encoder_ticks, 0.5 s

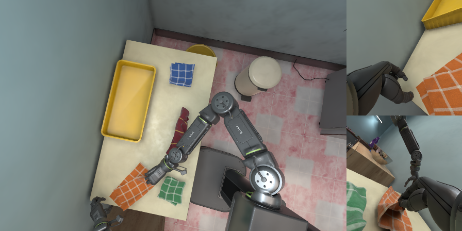R joints 54 53 -86 119 -7 -12 68, 457 -22 62, 32 50 -80, 44 67 60, 0, tips 11 36 104, 17 41 105, 4 41 106, -11 38 102, -23 40 91. L joints 98 32 -120 81 84 -35 32, 628 129 71, -6 -1 -100, -91 42 5, 40, tips 13 -19 105, 17 -60 105, 3 -83 105, -11 -84 102, -23 -82 89. Torso joints 662. Base. Camera 418 -282 995, 2 -7 -100, -96 -27 0
2657,2648,1066,3400,1972,1909,2816,0,11,36,104,17,41,105,4,41,106,-11,38,102,-23,40,91,3163,2414,688,2971,3006,1653,2414,40,13,-19,105,17,-60,105,3,-83,105,-11,-84,102,-23,-82,89,662,0,0,2048

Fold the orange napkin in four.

2658,2650,1067,3350,1974,1972,2814,0,16,65,88,16,25,97,4,30,100,-11,38,102,-23,40,91,3163,2414,687,2971,3006,1653,2414,40,13,-19,105,18,-60,104,3,-83,105,-11,-84,102,-24,-84,88,662,0,0,2048
